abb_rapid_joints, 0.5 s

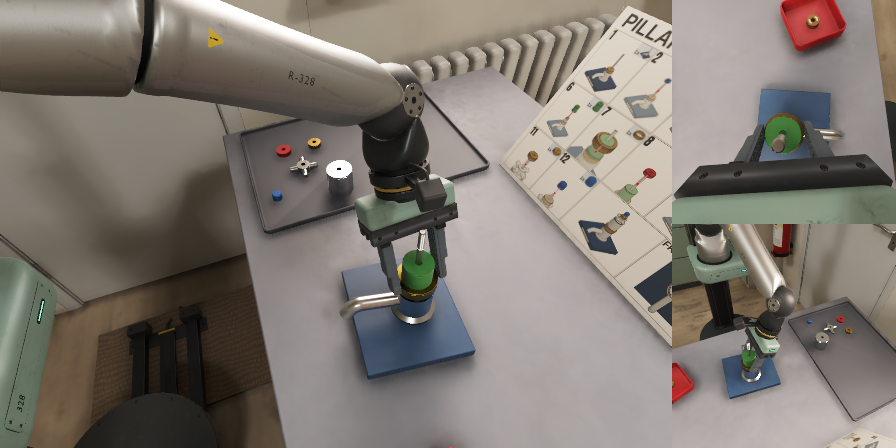R joints 6 50 16 75 -43 65 -66, 674 -58 100, 2 -44 -90, -100 -4 0, 54. Torso joints 481. Base. Camera 527 -292 530, 13 63 -76, 95 -31 -9
MoveAbsJ [5.9,50.2,16.2,75.0,-43.2,64.9,-65.5], vmax, fine, tool0;
g_MoveTo 54.3;
Set_torso [481.5];
Set_base [0.0,0.0,0.0];

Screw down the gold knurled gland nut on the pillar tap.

MoveAbsJ [3.7,65.8,9.9,42.6,-22.3,94.8,-29.3], vmax, fine, tool0;
g_MoveTo 44.4;
Set_base [0.0,0.1,0.0];
